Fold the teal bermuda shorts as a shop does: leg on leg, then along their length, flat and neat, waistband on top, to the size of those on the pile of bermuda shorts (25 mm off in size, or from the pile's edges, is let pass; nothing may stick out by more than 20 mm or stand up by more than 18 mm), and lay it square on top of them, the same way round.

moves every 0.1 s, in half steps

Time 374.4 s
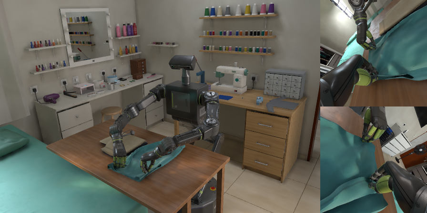C520 R434712579492599491537495407001t515535625i522552626m503550626r487548622l472549609e442662678 L472708559483598495594514467000t515460625i521448626m503451626r488453622l472451609e568657586

Rt501516495i499492497m501494497
Rt503527490i498488495m501492496
Rt504535485i498485493m501490495
hold
hold
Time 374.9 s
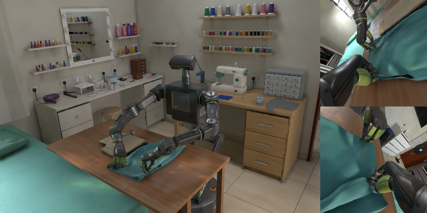C520 R434712579492599491537495407000t515538625i524551626m502549626r487547622l472549609e442662678 L472708559483598495594514467000t515460625i521448626m503451626r488453622l472451609e568657586

R502498502
Ri493487494
hold
hold
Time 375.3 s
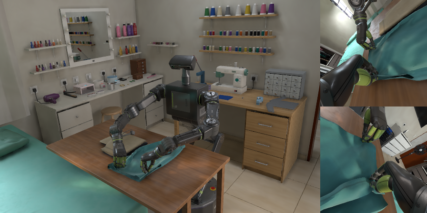C520 R434712579492599491537495407000t513542624i521551626m501550627r487547622l472549609e442662678 L472708559483598495593514467000t515460625i521448626m503451626r488453622l472451609e568657586

Ri498484493
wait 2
Rt507528487
hold
R500500504
R500496504
